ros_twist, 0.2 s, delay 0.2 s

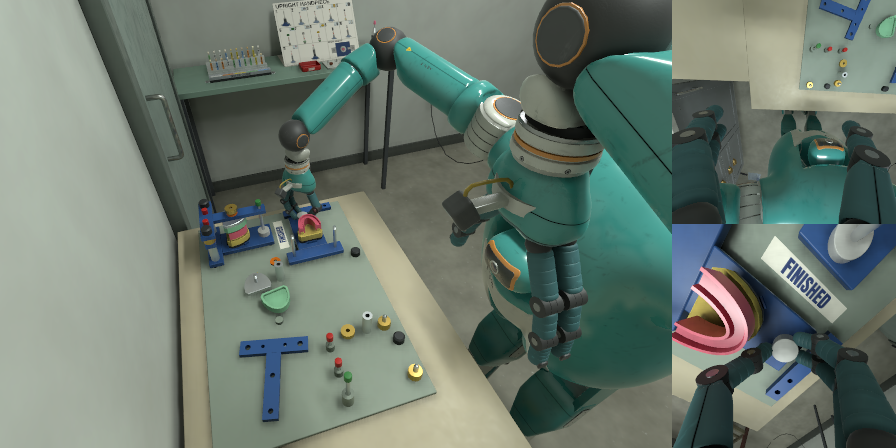R 428 -455 43, 0 0 -100, 67 -74 0, 22, tips 0 -21 145, 12 18 146, -12 20 146. L 343 146 406, 0 0 -100, 0 -100 0, 126, tips 0 75 145, 12 -74 147, -12 -74 147. Base. Camera 565 336 707, -21 -72 -66, -95 30 -2

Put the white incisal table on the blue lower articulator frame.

right_twist: {linear: {x: 0.000, y: 0.000, z: 0.000}, angular: {x: 0.00, y: 0.00, z: 0.00}}
right_gripper: {position: 0.032}
right_thumb: {thumb_x: 0.000, thumb_y: 0.000, thumb_z: 0.000}
right_index: {index_x: 0.000, index_y: 0.009, index_z: 0.000}
right_middle: {middle_x: 0.000, middle_y: 0.000, middle_z: 0.000}
left_twist: {linear: {x: 0.000, y: 0.000, z: 0.000}, angular: {x: 0.00, y: 0.00, z: 0.00}}
left_gripper: {position: 0.126}
left_thumb: {thumb_x: 0.000, thumb_y: 0.000, thumb_z: 0.000}
left_index: {index_x: 0.000, index_y: 0.000, index_z: 0.000}
left_middle: {middle_x: 0.000, middle_y: 0.000, middle_z: 0.000}
cmd_vel: {linear: {x: 0.000, y: 0.000}, angular: {z: 0.00}}
